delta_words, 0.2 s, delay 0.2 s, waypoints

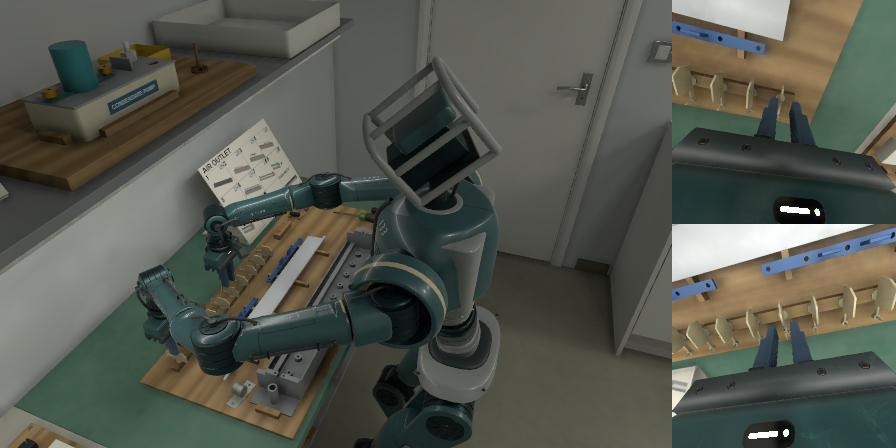R -333 924 1042, 0 100 0, -37 0 -93, 18. L -413 920 802, 1 100 0, -39 0 -92, 18. Base. Camera 1828, -2 58 82, 100 3 0

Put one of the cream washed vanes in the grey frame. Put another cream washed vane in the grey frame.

R down 1 tipaway 0 L left 9 down 3 away 11 ccw 1 tipleft 1 B500500500
